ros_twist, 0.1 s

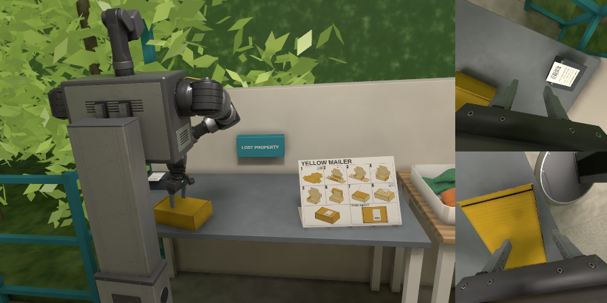R 350 12 913, 7 13 -99, -98 22 -4, 80. L 586 288 989, 17 2 -99, 97 17 17, 50. Base. Camera -975 -597 1624, 91 25 -33, 24 -97 -8

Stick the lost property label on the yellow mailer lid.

right_twist: {linear: {x: 0.000, y: 0.000, z: 0.000}, angular: {x: 0.00, y: 0.00, z: 0.00}}
right_gripper: {position: 0.080}
left_twist: {linear: {x: 0.239, y: 0.046, z: -0.080}, angular: {x: 0.05, y: -0.32, z: -0.30}}
left_gripper: {position: 0.050}
cmd_vel: {linear: {x: 0.000, y: 0.000}, angular: {z: 0.00}}
